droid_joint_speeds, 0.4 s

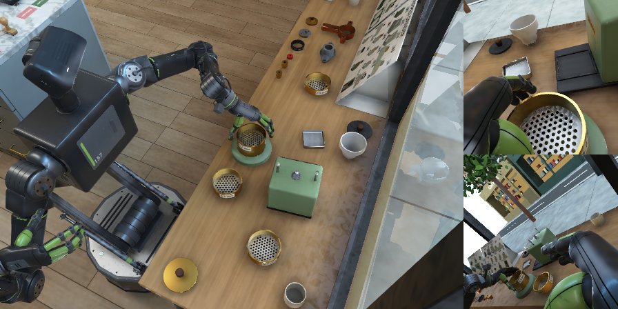R joints 7 40 66 131 -52 93 -109, 228 -285 290, -6 99 -14, 100 7 6, 96, tips 15 -12 123, 21 106 124, 4 106 125, -13 107 122, -28 104 102. L joints 41 67 -31 131 47 -86 82, 459 286 76, 21 -25 -95, -87 -48 -6, 96, tips 15 22 118, 21 -116 118, 3 -115 120, -13 -115 117, -28 -112 97. Torso joints 282. Base. Camera 798 -412 1085, -30 49 -82, 89 46 -5

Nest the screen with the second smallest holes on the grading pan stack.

[0.00, 0.00, 0.00, 0.00, 0.00, 0.00, 0.00, 0.00, 0.000, 0.000, 0.000, 0.000, 0.000, 0.000, 0.000, 0.000, 0.000, 0.000, 0.000, 0.000, 0.000, 0.000, 0.000, 0.03, -0.01, 0.01, 0.00, 0.03, -0.03, -0.01, 0.00, 0.000, -0.003, 0.001, 0.000, 0.000, 0.000, 0.000, 0.000, 0.000, 0.000, 0.000, 0.000, 0.000, 0.000, 0.000, 0.000, 0.000, 0.000, 0.000]
